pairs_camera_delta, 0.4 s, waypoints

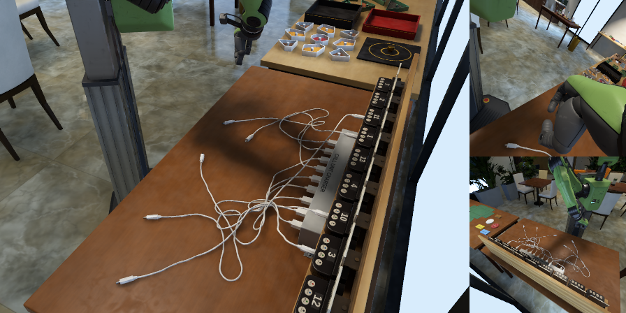R 7 -288 1125, -15 77 62, -4 -63 77, 7, tips 17 31 106, 18 63 108, 6 43 74, -10 40 66. Base. Camera 1536, 1 -76 -65

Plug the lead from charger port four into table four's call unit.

position x=+0 y=+78 z=+68 rotation rx=+0.0 ry=-0.1 rz=+0.0 grip=+1 thumb thumb_x=+0 thumb_y=+0 thumb_z=+0 index index_x=+0 index_y=-1 index_z=+0 middle middle_x=+0 middle_y=+0 middle_z=+0 ring ring_x=+0 ring_y=+0 ring_z=+0 | base forward=+0 left=+0 turn_left=+0.0
